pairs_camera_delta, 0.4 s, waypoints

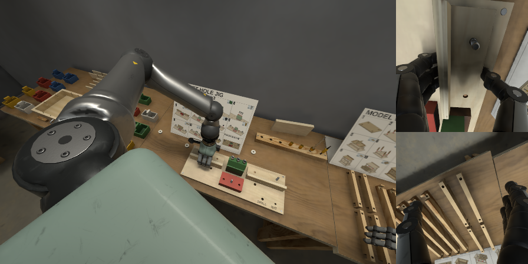R 632 382 476, 0 61 80, -75 -53 40, 126, tips 0 -75 145, 23 74 147, 0 74 147, -23 74 147. L 48 130 778, -1 61 79, 37 -73 57, 54, tips 0 37 145, 23 -35 147, 0 -35 147, -23 -35 146. Base. Head 42 53. Camera 733, 0 -61 -80

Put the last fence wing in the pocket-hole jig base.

R: position x=+0 y=+0 z=+0 rotation rx=-0.1 ry=+0.0 rz=+0.0 thumb thumb_x=+0 thumb_y=+0 thumb_z=+0 index index_x=+0 index_y=+0 index_z=+0 middle middle_x=+0 middle_y=+0 middle_z=+0 ring ring_x=+0 ring_y=+0 ring_z=+0 | L: position x=+0 y=+0 z=+1 rotation rx=+0.1 ry=-0.1 rz=+0.0 grip=+3 thumb thumb_x=+0 thumb_y=+2 thumb_z=-1 index index_x=+0 index_y=-2 index_z=+0 middle middle_x=+0 middle_y=-2 middle_z=+0 ring ring_x=+0 ring_y=-2 ring_z=+0 | base forward=+0 left=+0 turn_left=+0.0 | head pan=-0.1 tilt=+0.0
